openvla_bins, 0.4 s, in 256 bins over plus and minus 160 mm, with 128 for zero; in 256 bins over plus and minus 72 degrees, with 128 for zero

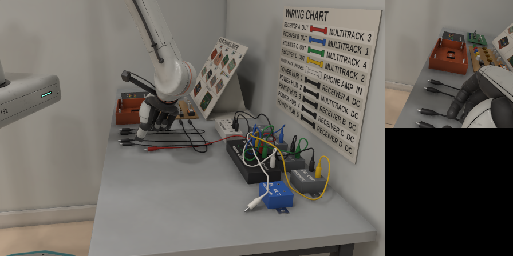R -162 26 1079, -42 82 38, 5 -40 91, 4, tips 25 49 155, 25 85 156, 9 62 105, -14 57 94, -31 56 85. Base. Camera 422, 0 -94 -34

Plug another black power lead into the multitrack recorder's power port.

126 130 129 128 128 128 8 128 128 128 128 128 128 128 128 128 128 128 128 128 128 128 128 128 128
